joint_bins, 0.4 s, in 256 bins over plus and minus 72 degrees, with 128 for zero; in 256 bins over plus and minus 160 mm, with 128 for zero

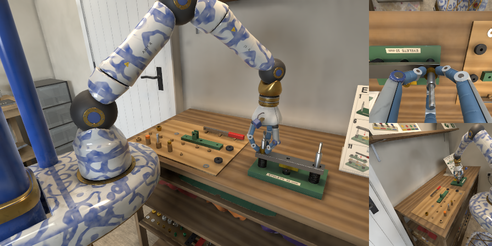R joints 21 39 -7 92 5 50 -102, 508 -224 97, -3 0 -100, 30 95 -1, 22, tips 0 -18 147, 16 10 147, -17 10 146. Torso joints 535. Base. Camera -104 -559 464, 59 72 -38, 76 -65 -6

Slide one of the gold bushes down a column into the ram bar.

128 129 128 128 128 127 128 12 128 128 128 128 128 128 128 128 128 128 128 128 128
